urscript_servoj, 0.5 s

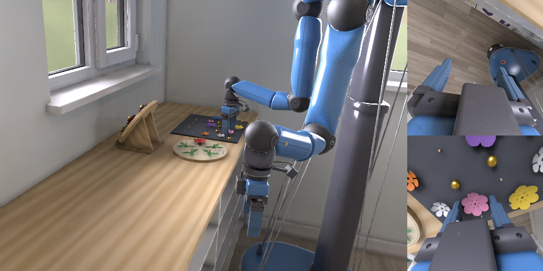R joints 34 -10 109 0 -99 -2, 326 -382 24, 0 0 -100, -53 -85 0, 57. L joints 47 3 107 0 -111 -47, 330 487 92, 0 0 -100, 0 -100 0, 94. Torso joints 713. Base. Camera 478 1282 603, -2 -94 -35, -100 0 6
servoj([0.5924, -0.1661, 1.8994, -0.0035, -1.7301, -0.0323]) # right
rq_move(102) # right
servoj([0.8277, 0.0605, 1.8754, 0.0002, -1.9359, -0.8272]) # left
rq_move(0) # left
set_torso([0.713])
set_base([0.000, 0.000, 0.0000])

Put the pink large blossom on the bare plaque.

servoj([0.5915, -0.1671, 1.9009, -0.0037, -1.7303, -0.0315]) # right
rq_move(129) # right
set_base([0.000, 0.000, -0.0002])
